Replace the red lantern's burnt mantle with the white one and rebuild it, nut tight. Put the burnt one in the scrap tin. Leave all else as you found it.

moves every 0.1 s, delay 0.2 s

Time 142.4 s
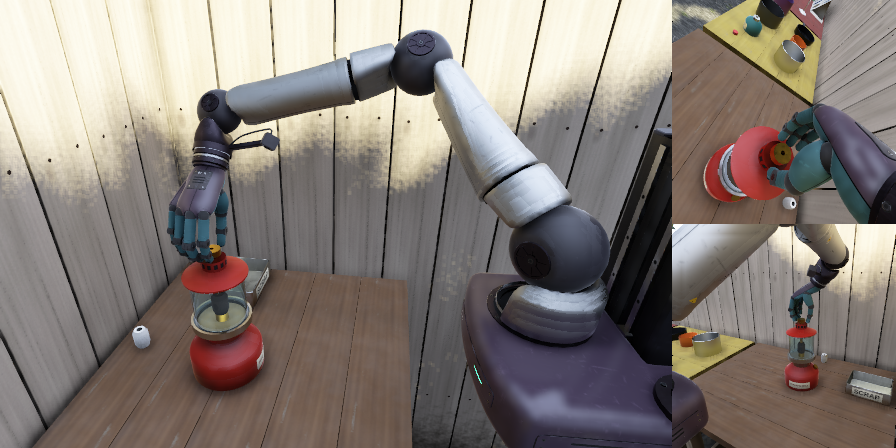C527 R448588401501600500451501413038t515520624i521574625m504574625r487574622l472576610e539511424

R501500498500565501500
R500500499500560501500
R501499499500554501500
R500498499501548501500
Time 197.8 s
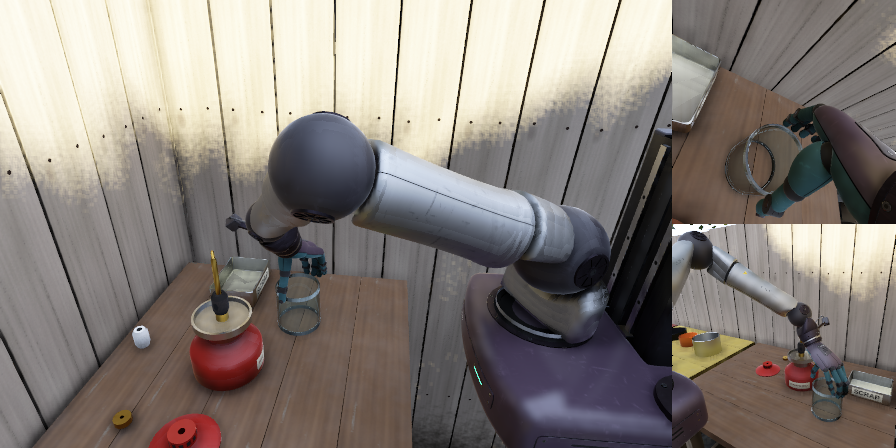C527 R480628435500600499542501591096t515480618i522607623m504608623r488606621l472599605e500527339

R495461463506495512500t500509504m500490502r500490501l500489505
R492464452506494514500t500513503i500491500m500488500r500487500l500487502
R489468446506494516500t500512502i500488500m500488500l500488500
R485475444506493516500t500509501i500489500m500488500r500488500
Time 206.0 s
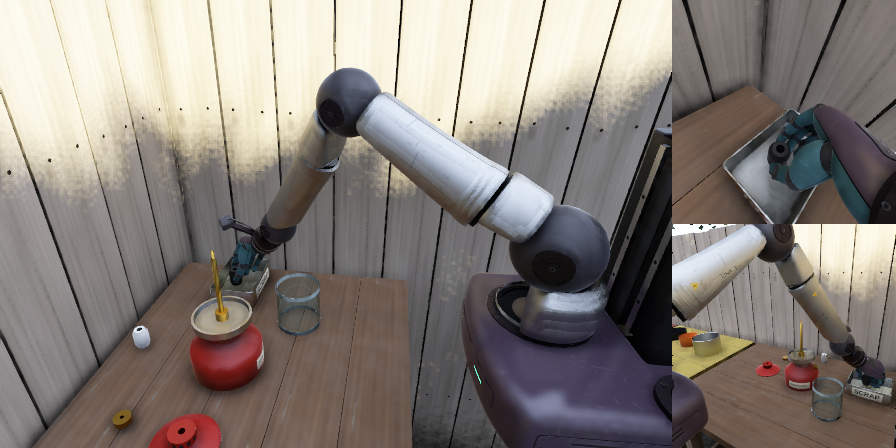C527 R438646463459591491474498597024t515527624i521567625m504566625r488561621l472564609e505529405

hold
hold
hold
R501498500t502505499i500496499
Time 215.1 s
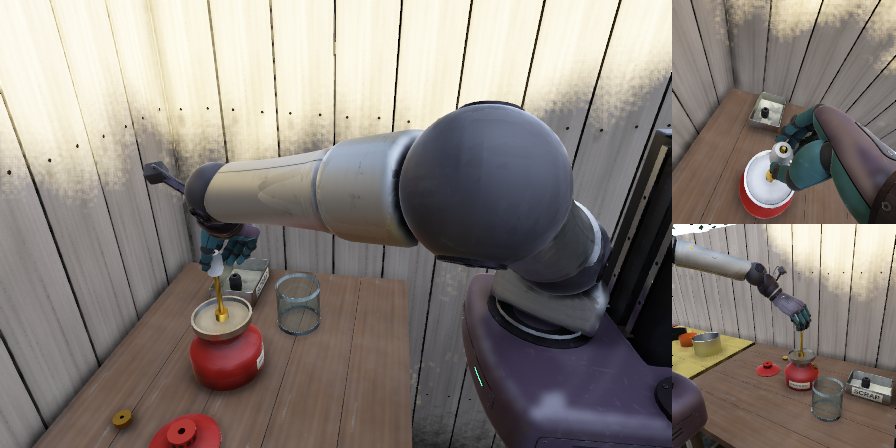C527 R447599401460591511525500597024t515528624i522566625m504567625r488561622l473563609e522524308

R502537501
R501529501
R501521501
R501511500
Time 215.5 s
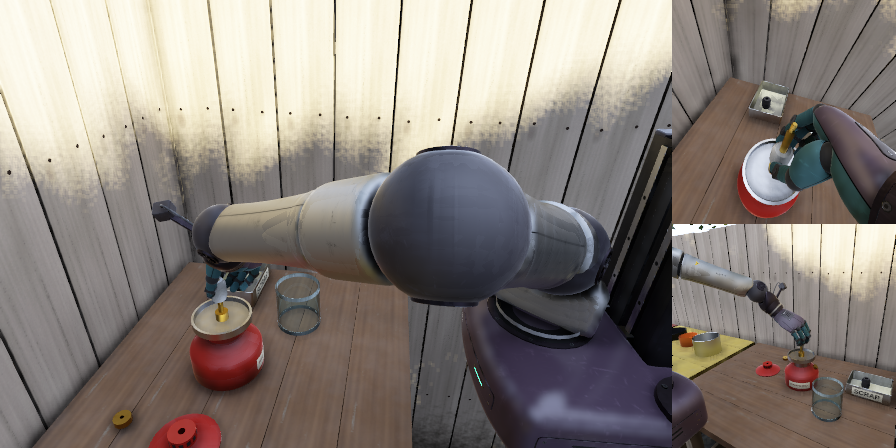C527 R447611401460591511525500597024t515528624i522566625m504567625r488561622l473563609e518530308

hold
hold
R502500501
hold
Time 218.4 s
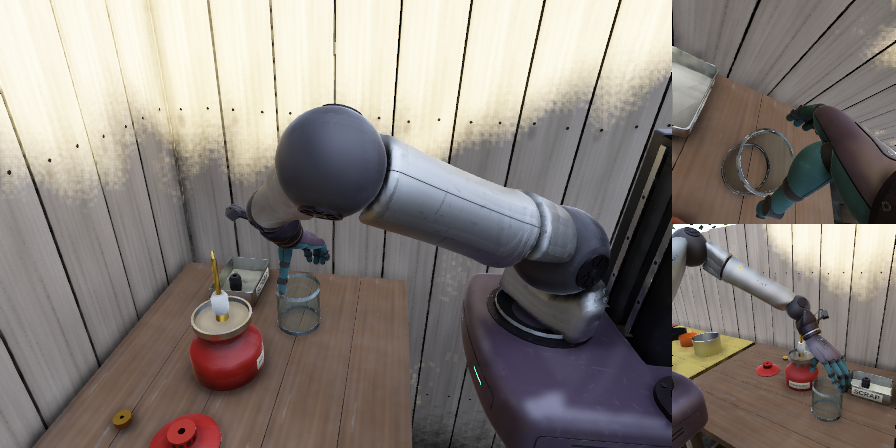C527 R480625435500600500542500591096t515482620i521612621m504612622r488612618l473607601e500528338

Rl499503498
hold
R500502501
R499507501500499501500l500501499
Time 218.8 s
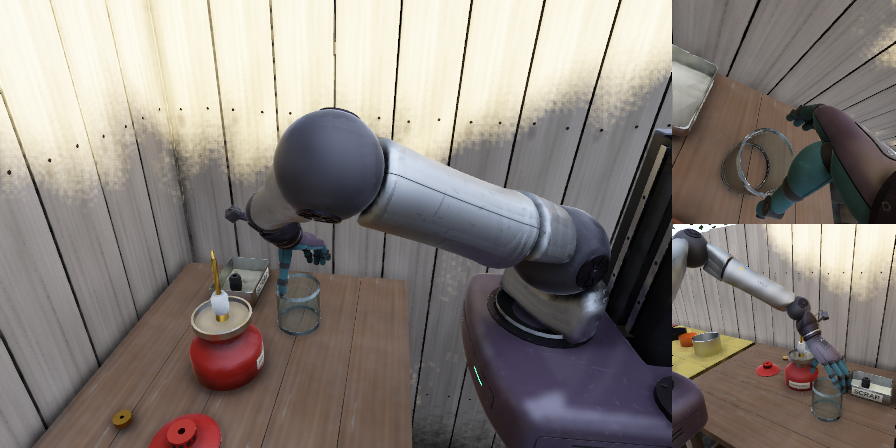C527 R480625435501600500542500591096t515482620i521612621m504612622r488612618l472609599e500528338

R498514501
R499519500500498500500
R500521500500498500500t500511504i500488504m500489503r500489503l500488507
R501518500500498500500m500488503l500488507
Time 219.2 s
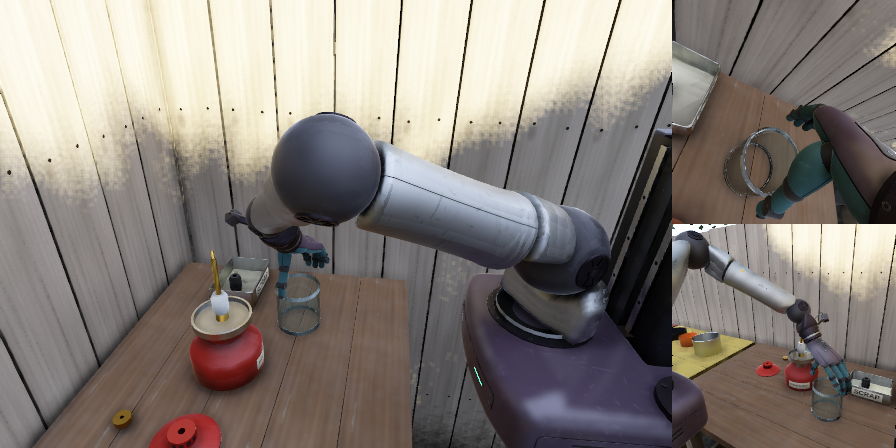C527 R480629435500600500541500591096t515482620i521612621m504612622r488612618l472608600e498531338

R501514500t500510504m500490503
R501508501500502500500t500499500i500491501m500493501r500492501l500496502
R501505501500503500500t500493497i500497500m500494500r500493501
Rt501500500i500497501m500499500r500493500
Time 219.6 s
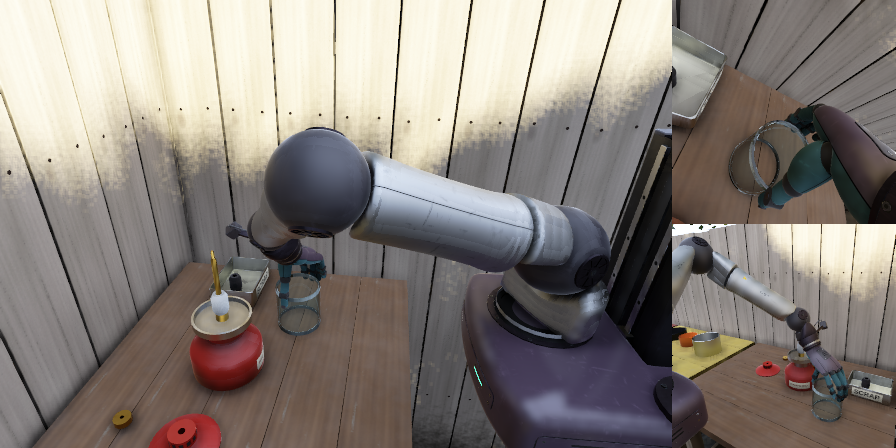C527 R479634435500600500540500592096t515489623i521600625m504600625r488600621l472596607e497534339

Rt501510503i500496502
Rt500516504i500491502m500498501
Rt500517504i500489502m500496501
Ri499487501m500495500r500497501
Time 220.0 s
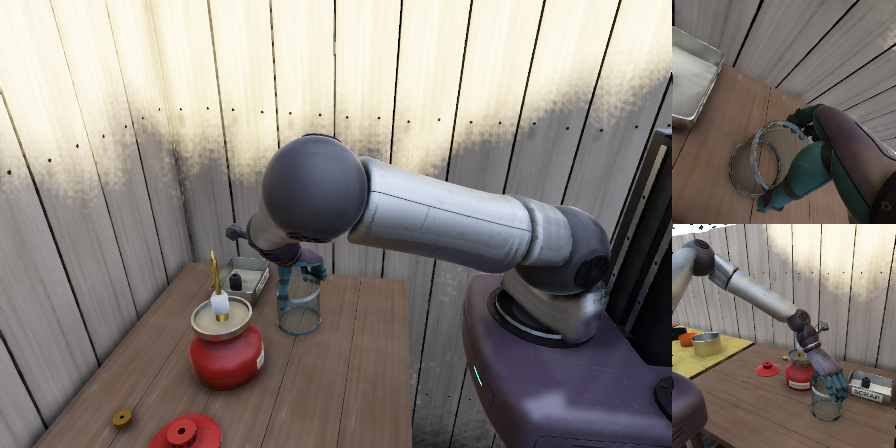C527 R479635435500600500542500591095t515489623i521599625m504599625r488594621l472595607e496535339

R501498501
R501491500i499489502
R501480500500499500500e506490494
R500463499500496500500
R499449498500494500500
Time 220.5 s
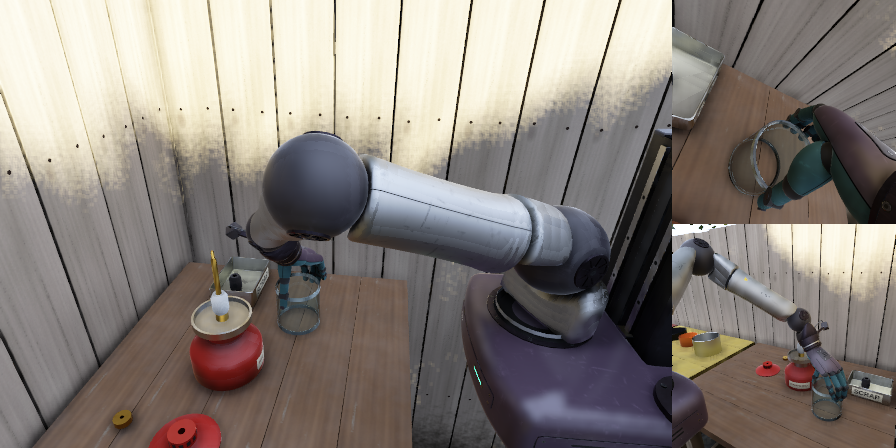C527 R479632435500600500541500591094t515489623i521598625m504598625r488593622l472595607e497533339

R496438496500492500500
R494434493500490500500
R491433490500489500500
R488434488500489500500
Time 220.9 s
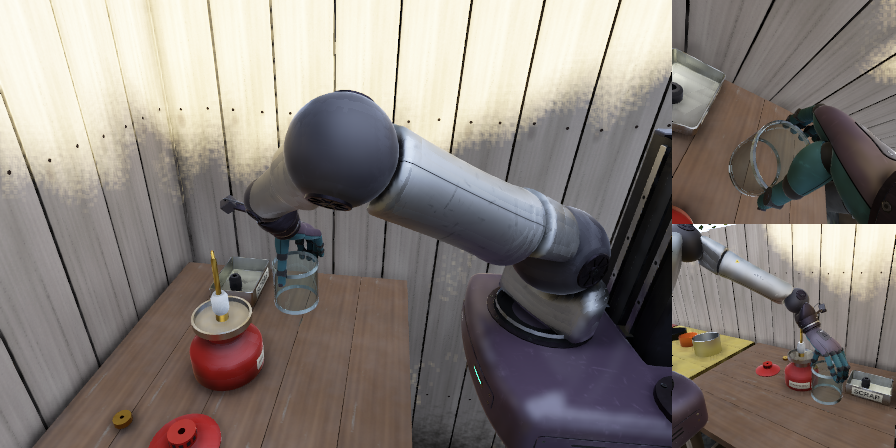C527 R478613433500600500533500594095t515489623i521598625m504598625r488593622l472595607e505521335

R485435485500489500500
R482437482500489500500
R479439479500488500500
R476442476500488500500
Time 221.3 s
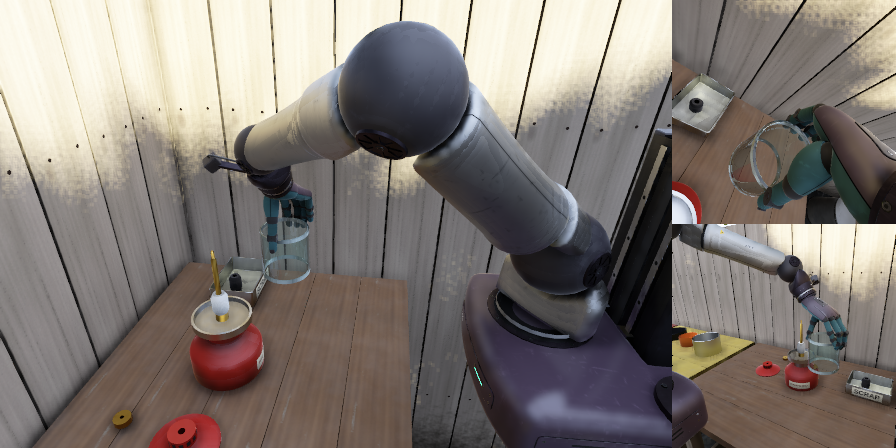C527 R473591428500600500520500598095t515489623i521598625m504598625r488593622l472595607e517509331

R472445473500488500500
R469448470500489500500
R466453466500489500500
R464460463500490500500e507499493
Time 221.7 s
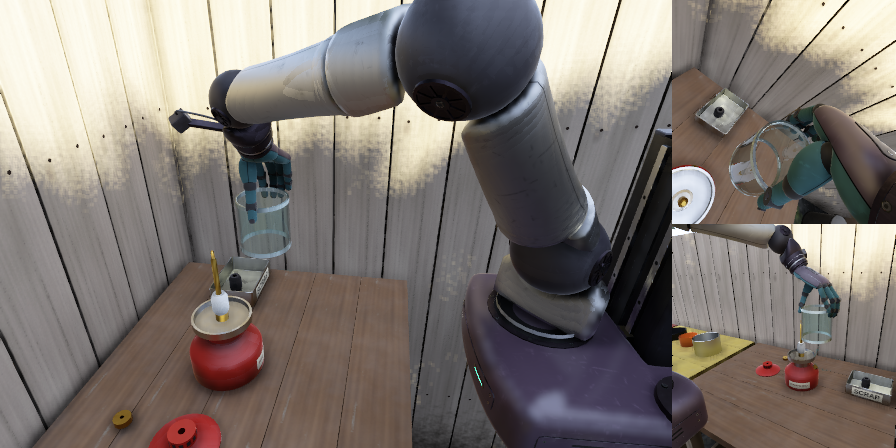C527 R462569417500600501504499600095t515489623i521598625m504598625r488593622l472595607e526502329

R463473463500491500500
R466487466500492500500
R475501476499494500500
R486510486499496501500
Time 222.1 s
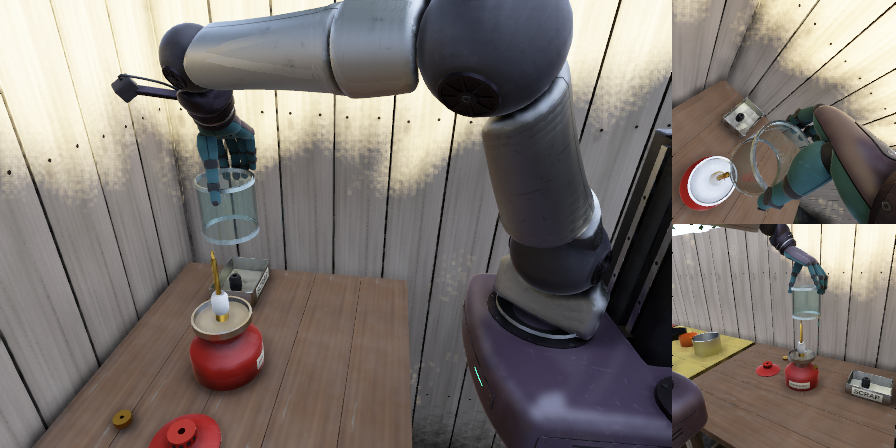C527 R449561404501600501493499600095t515489623i521598625m504598625r488593622l472595607e527503327

R495510495
Rt500514503
hold
R502499501500500500500
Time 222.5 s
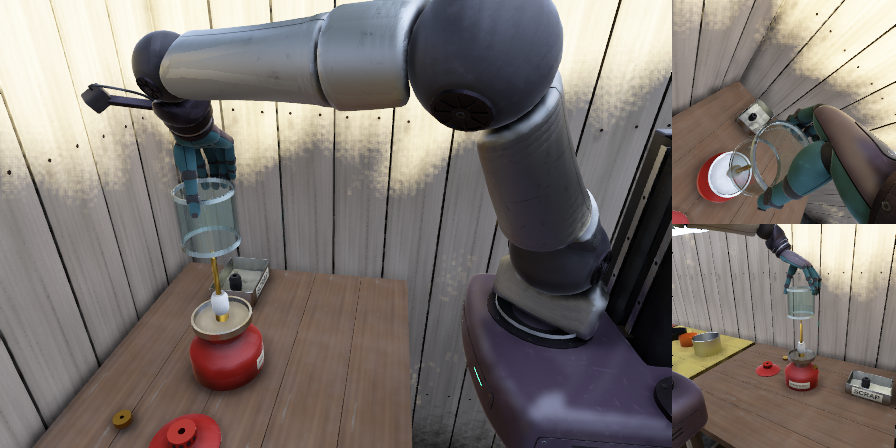C527 R447564402500600500491500600095t515489623i521598625m504598625r488593622l472595607e526504326

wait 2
R501499501
R501500501
R500504501
R500509501
R500516501
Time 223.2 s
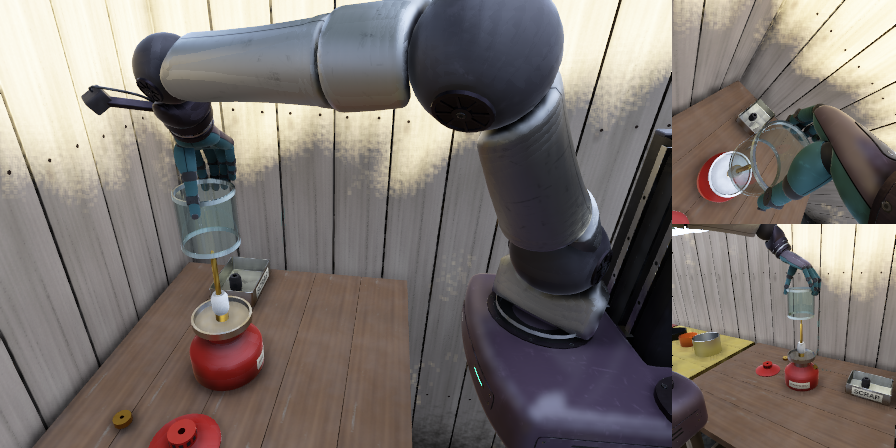C527 R447564402500600501491499600094t515489623i521598626m504598625r488593622l472595607e526504326

R501523501
R501535501
R501546501
R501554502
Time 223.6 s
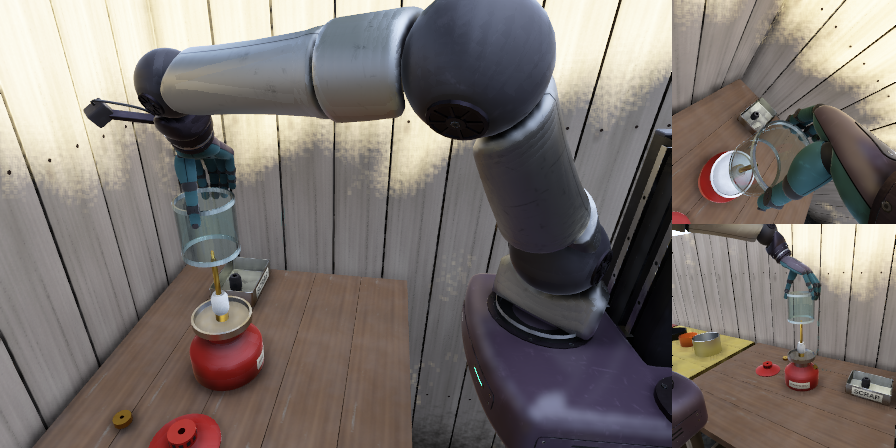C527 R446571402500600500491500600094t515489623i521598626m504598625r488593622l472595607e524507324

R502557501
R502553501
R502545501
R501533501
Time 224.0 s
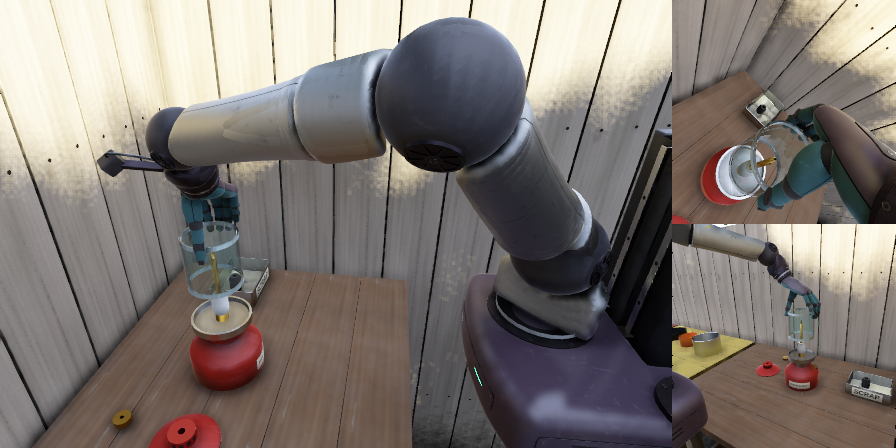C527 R446589402500600501491500600094t515489623i521598626m504598625r488593622l472595607e518513322

R502524501
R501518501
R502514501
R501509501
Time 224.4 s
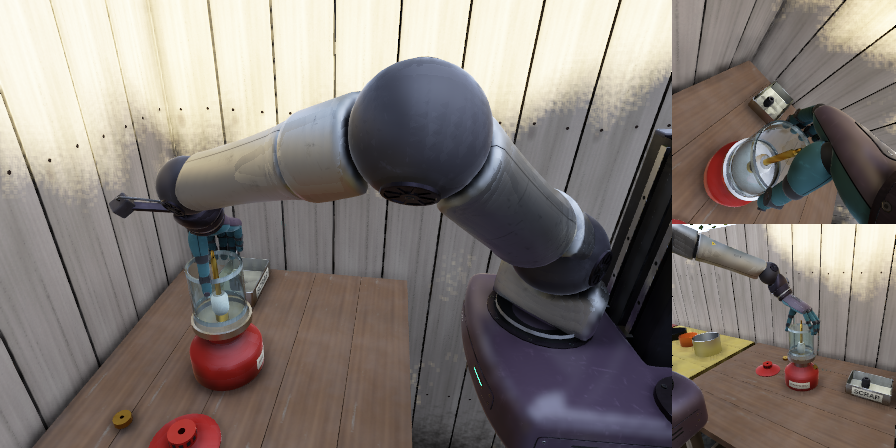C527 R446602402500600501491499600094t515489623i521598626m504598625r488593622l472595607e515518322

hold
hold
hold
Rt499510502i499491501m500497500r500499500
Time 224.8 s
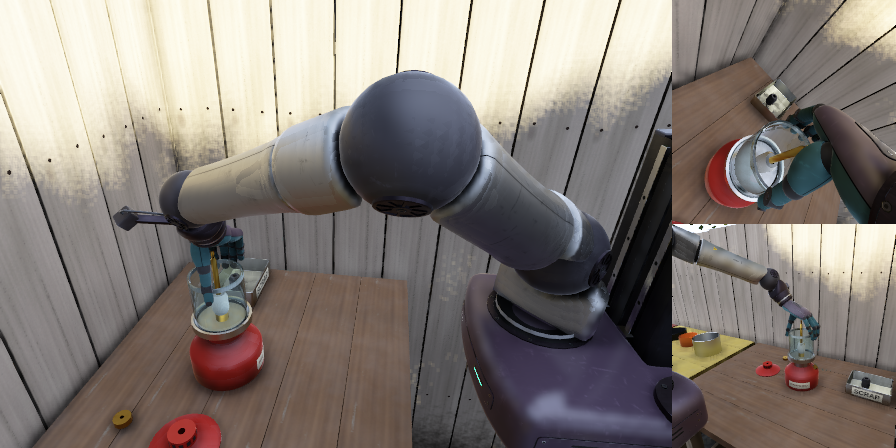C527 R446605402500600501491499600094t515489623i521598626m504598625r488593622l472595607e514519322

R501498501t500503501i500497501m500499500
R501494501t500499499i500501500m500501500r500501500l500501500
R501488501t500497498i500503500m500504500r500504500l500503499
R501477501t500496497i500505499m500506500r500506500l500505498
R501466499500499500500t500492496i500512495m500513497r500517497l500512493e510488499
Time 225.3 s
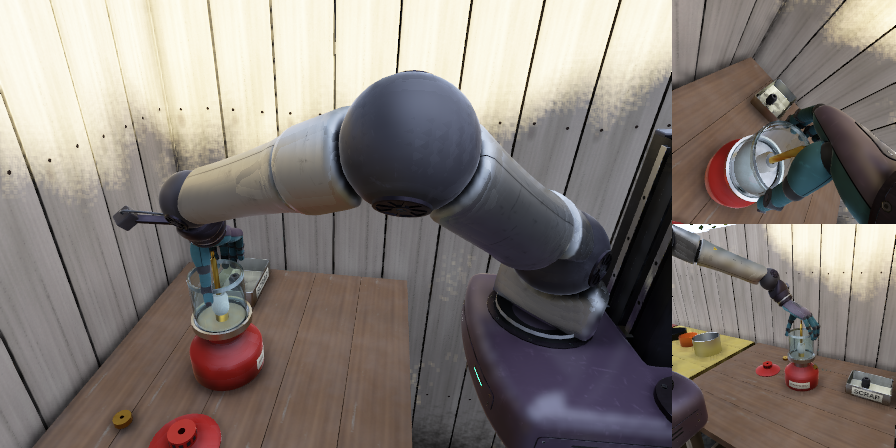C527 R446604402500600501491499600096t515487622i521599625m504599625r487594622l472595607e515518322

R500454493t500496499r500516496
R499447485500498500500t500499500l500508495
R496453471500497500500m500502499
R494466458500496500500t500505503i500496503m500493503r500495503l499496503
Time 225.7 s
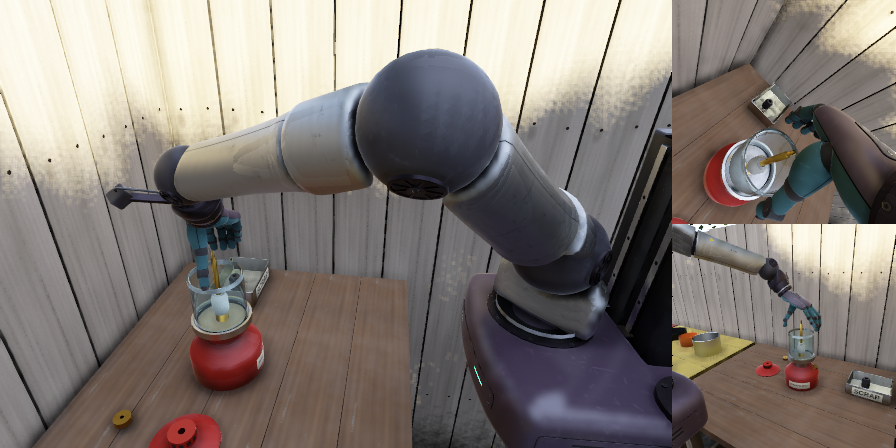C527 R446589400500600501490499599096t515481619i521611621m504612623r487612619l473604602e520513321

R491488447t500511505i500491505m500487503r500489503l499490505
R490507443499497500500t500512504i500488504m500488502r500489503l500491505
R491526445499496500500t500513502i500487502m500488500r500489501l500497502
R492538451500496500500i500488500m500488500r500487500l500496502
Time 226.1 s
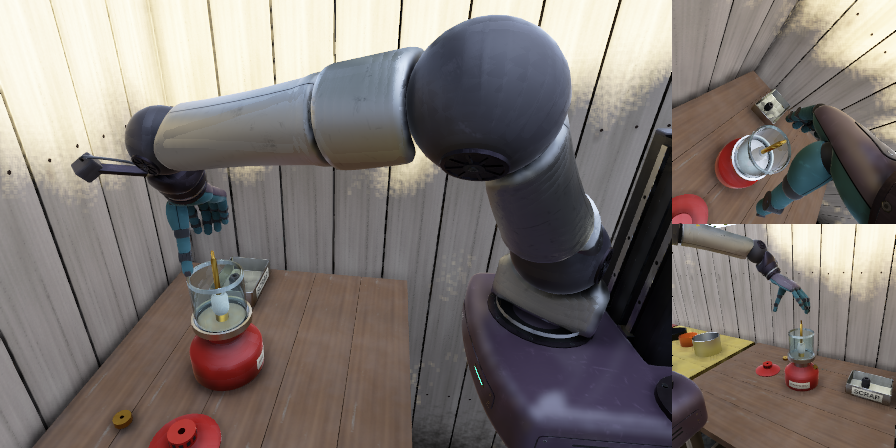C527 R443582383500600501486499599096t515490624i521603625m504601625r487603621l472597606e527511315

R494548457500496500500t500508500i500489500m500488500r500488500l500491503
R495553464500496500500t500512500i500489500m500494500r500488500l500491502
R496558470499496500500t500511500i500495500m500495500r500495500l500495501
R497560475499496500500t500504500i500496500m500496500r500496500l500498500
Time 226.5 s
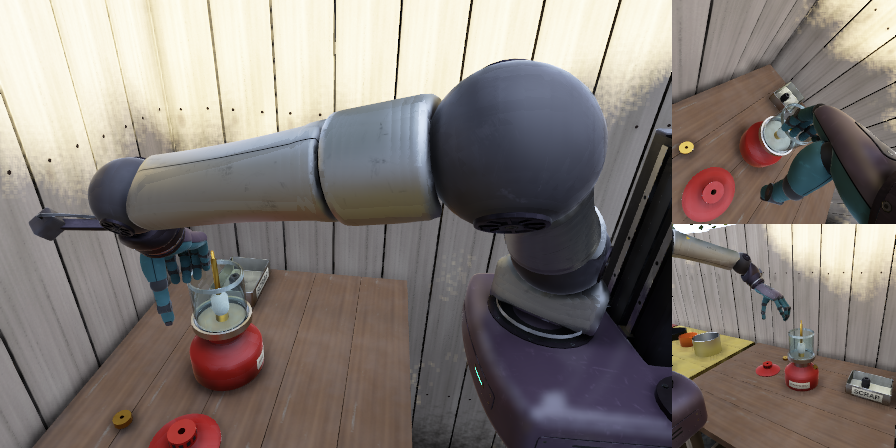C527 R440595368500600501482499598073t515501624i521589625m504588625r487589622l472590609e527519308

R498562481499496500500i500499500m500499500e489535486
R499563485500496500500t500505500i500496500m500499500
R499561490500497501500t500503500i500499500m500499500
R500557494500498501500t500506500i500497500m500497500
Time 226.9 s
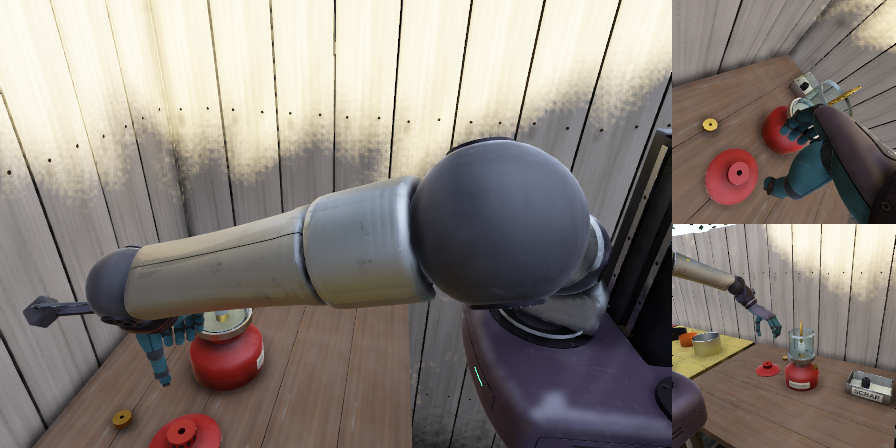C527 R439619359501600500476500597061t515508624i521584625m504585625r488584622l472586609e523531303

R501545498499498500500t500499500i500501500m500499500
R502532500t500499500
R501517501
R501507501
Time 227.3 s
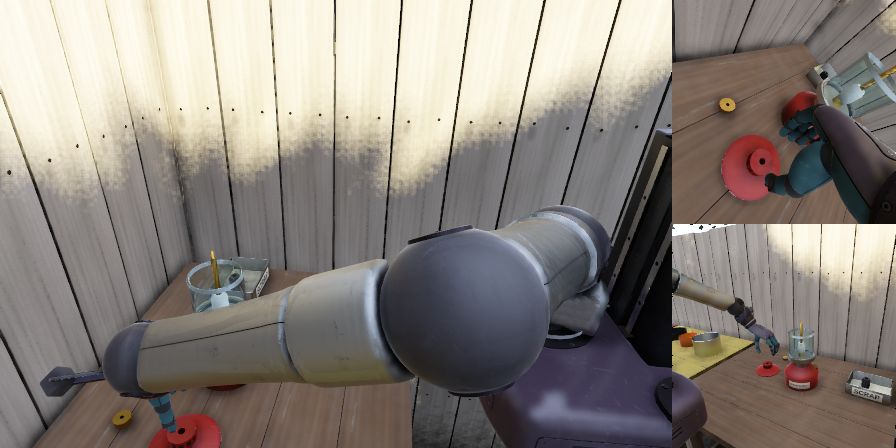C527 R439636357501600500474500597057t515511624i521583625m504583625r488584622l472586609e520540301

R501501501500500501500
hold
hold
hold
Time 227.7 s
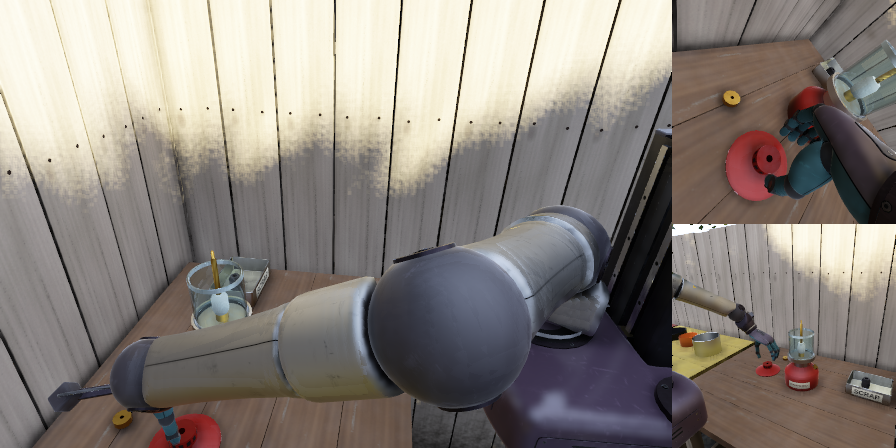C527 R439638357500600500474500597057t515511624i521583625m504583625r488584622l472586609e519542301

R500505501
R500511501
R500519500
R501522500t500506500i500494500m500494500r500494500l500494500
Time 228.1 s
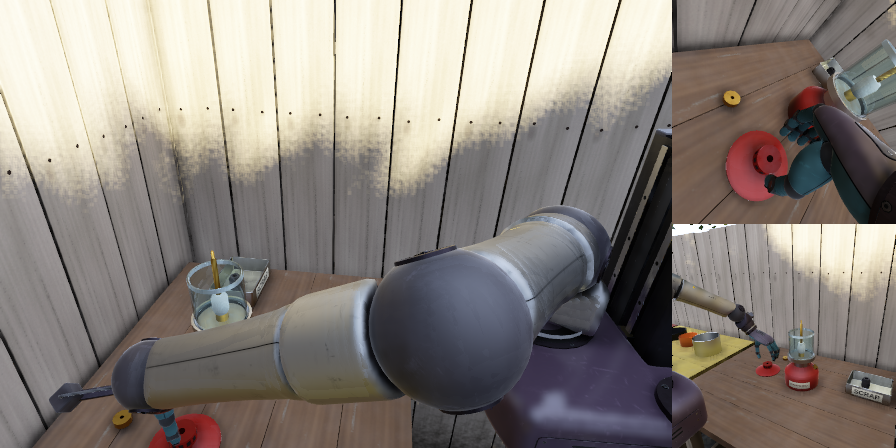C527 R439641357500600500474500597057t515511624i521583625m504583625r488584622l472586609e519543301

R501521500t500512500i500488500m500488500r500488500l500488500
R501516501i500488500m500488500r500488500l500489500
R501510501t500511500i500489500m500489500r500489500l500490500
Rt500501500i500499500m500500499r500495500l500495500
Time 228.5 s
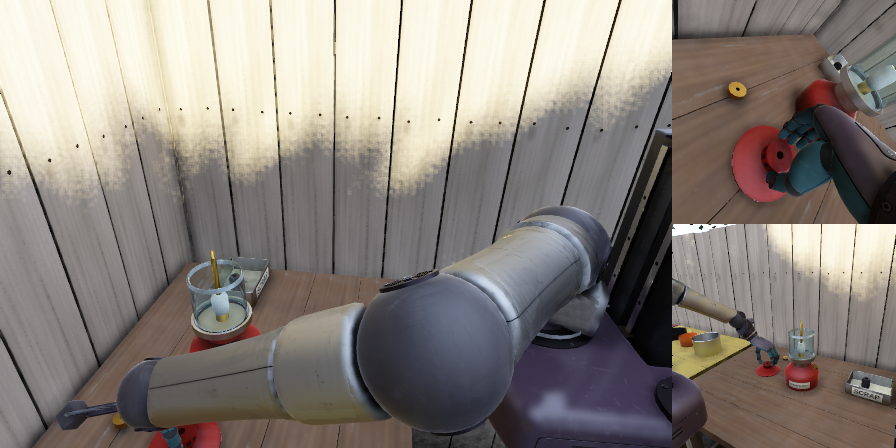C527 R438647357500600500474500597039t515519625i521573626m504574625r488574622l472575609e517548301

Rt501510498i500496499m500499499
Rt502519495i499493498m500498499
Rt502521495i499490498m500495499
Rt501521494i499487497m501492498r500498500l500498500
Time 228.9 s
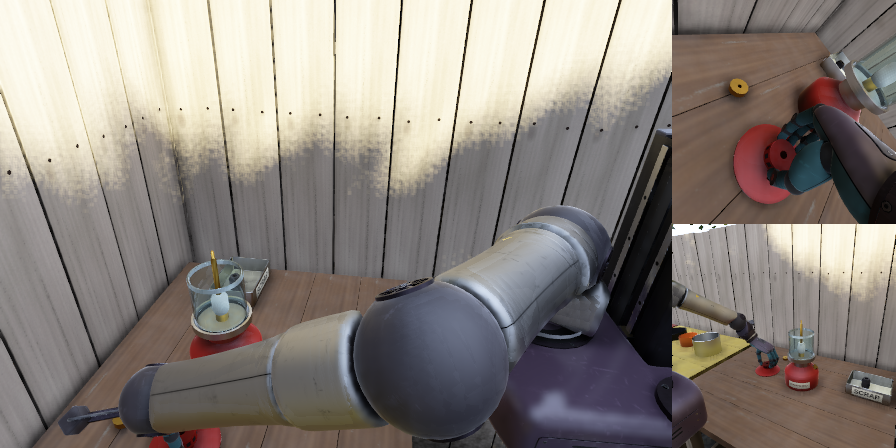C527 R438648357500600500474500597037t515521624i521572626m504573625r488568622l472570609e517548301

R501495501t501520495
R501487501500499500500r500498500
R501474502500496500500
R502459503500494500500
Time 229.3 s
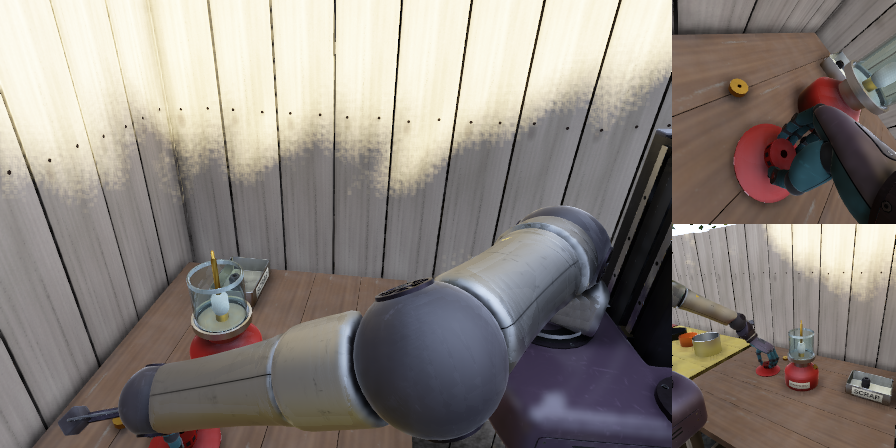C527 R438647357500600500474500596036t515522624i521573626m504573625r488567622l472568609e517547301

R502446505500491500500
R502439507500489500500
R503436511500488500500
R504436514500487500500
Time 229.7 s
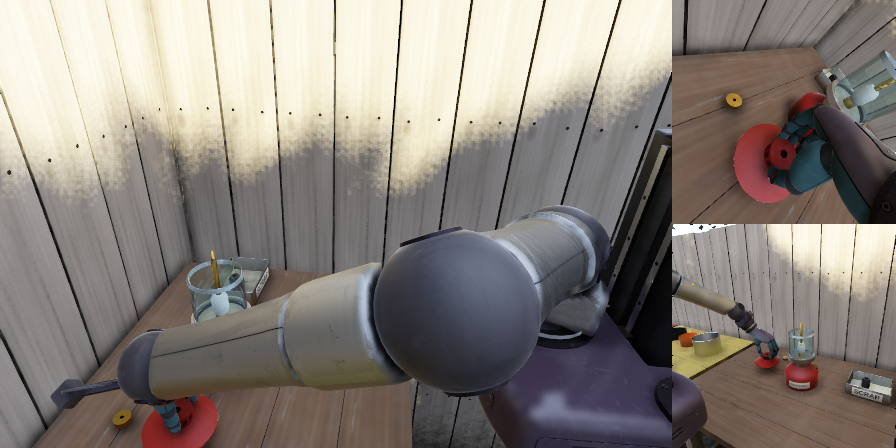C527 R439631358500600500464500593036t515522624i521573626m504573625r488566622l472568609e521534302

R505436518500487500500
R505438520500486500500
R506439524500486500500
R507440527500486500500
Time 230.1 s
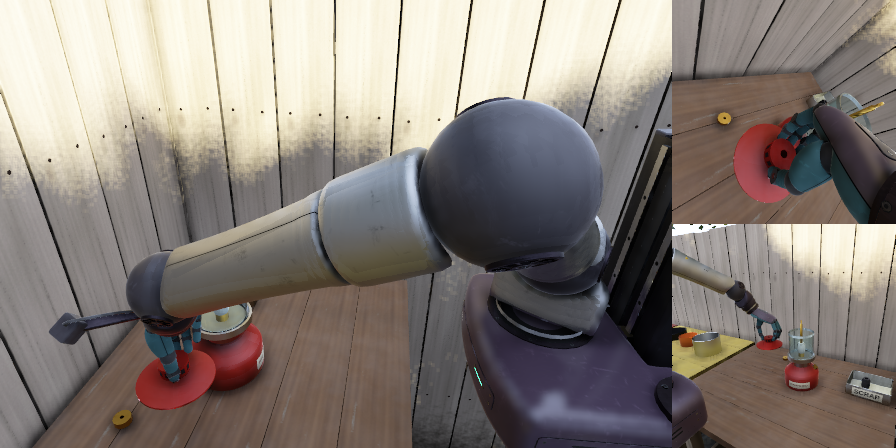C527 R440609363500600500450500587036t515522624i521573626m504573625r488566622l472568609e528516309

R508442531500486500500
R508444534500486500500e522460538
R509447539500486500500
R509450542500487500500
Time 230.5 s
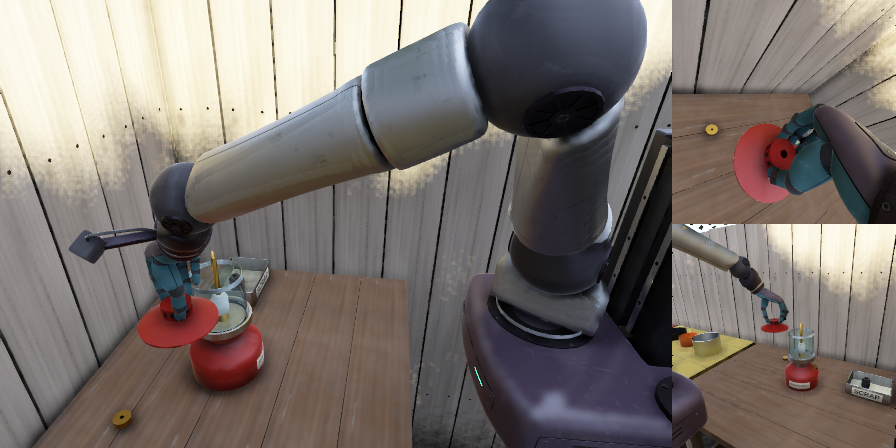C527 R442589373500600500436500577036t515522624i521573626m504573625r488566622l472568609e536500322

R510456546500487500500
R511464550500488501500
R511478549500489501500
R510496542500491501500
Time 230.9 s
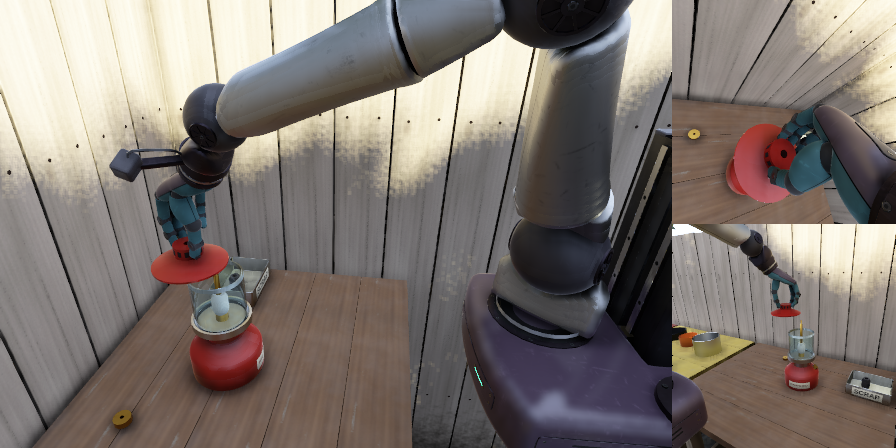C527 R444574388500600500425500566036t515522624i521573626m504573625r488566622l472568609e542489338

R507510530500493500500
R505517517500495500500
R503516508
hold
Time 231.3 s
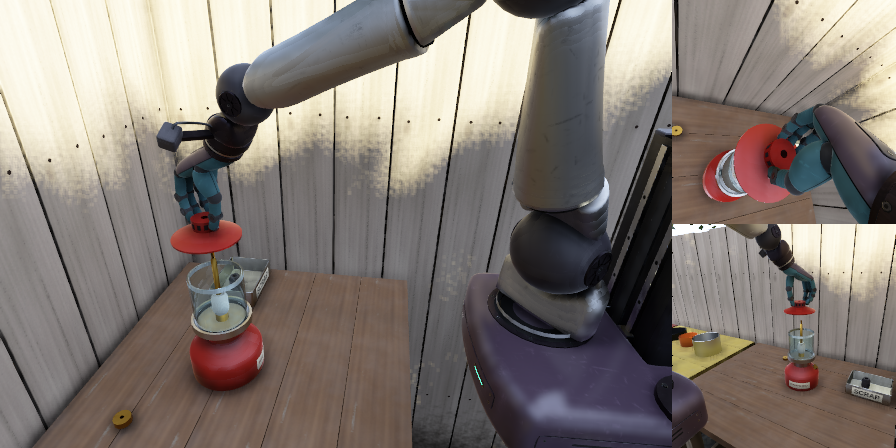C527 R447576401500600500418500558036t515522624i521573626m504573625r488566622l472568609e542486349

hold
Rt500520495
hold
hold
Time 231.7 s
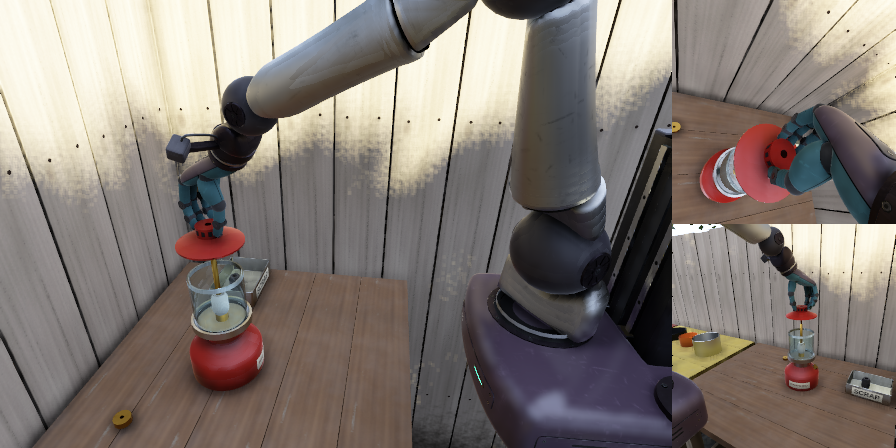C527 R447577401500600500418500557036t515522624i521572626m504574625r488566622l472568609e541486349

hold
R501504500501499500500
R501510499
R501517499
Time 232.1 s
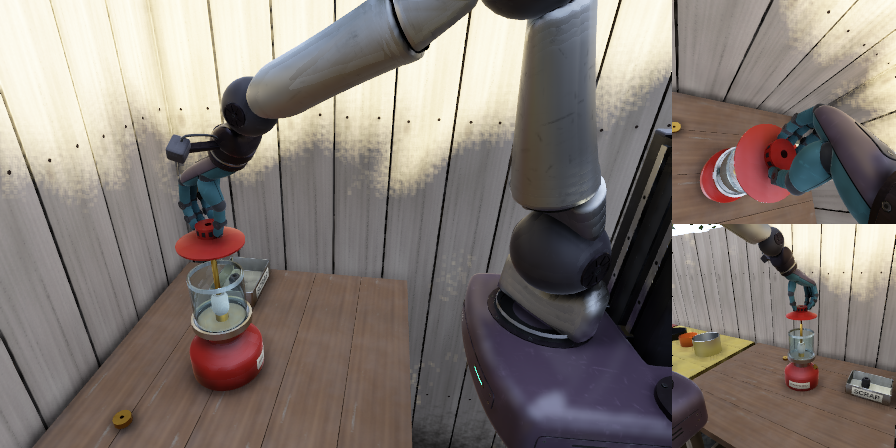C527 R447578401500600501418499557036t514522624i521572625m504574625r488566622l472568609e541486349

R501521500501500501500
R502526501
R502530501
R502527501
